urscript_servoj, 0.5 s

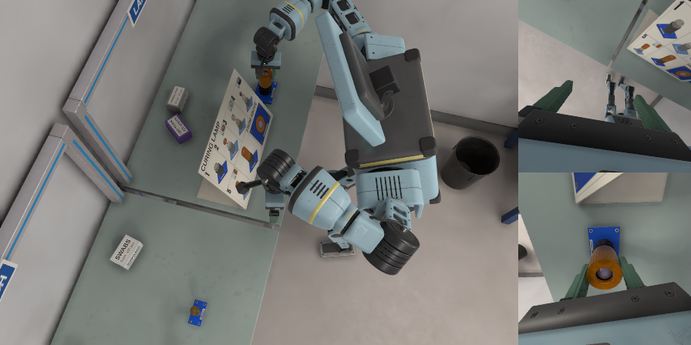R joints 121 73 -102 120 -90 85 -40, 408 -356 111, 0 1 -100, 100 -5 0, 51. L joints 8 140 39 105 140 -90 39, 392 272 399, 0 0 -100, 0 -100 0, 110. Torso joints 443. Base. Camera 428 682 1521, 0 -40 -92, -100 0 0
servoj([2.1134, 1.2732, -1.7797, 2.1011, -1.5635, 1.4867, -0.7000]) # right
rq_move(137) # right
servoj([0.1398, 2.4482, 0.6810, 1.8240, 2.4500, -1.5736, 0.6798]) # left
rq_move(0) # left
set_torso([0.443])
set_base([0.000, 0.000, 0.0000])

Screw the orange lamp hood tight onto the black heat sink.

servoj([2.1525, 1.2680, -1.8062, 2.0978, -1.5478, 1.4902, 0.3374]) # right
rq_move(158) # right
servoj([0.1479, 2.4503, 0.6853, 1.8166, 2.4536, -1.5825, 0.6788]) # left
set_torso([0.440])
